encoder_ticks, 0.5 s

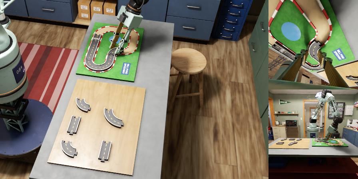R joints -24 48 99 -11 59 -12, 656 213 51, -33 -32 -89, 69 -72 1, 44. Torso joints 155. Camera 903 -1192 1262, -6 67 -74, 99 14 5
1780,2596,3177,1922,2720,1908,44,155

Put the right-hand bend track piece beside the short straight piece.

1780,2599,3177,1922,2716,1909,65,155
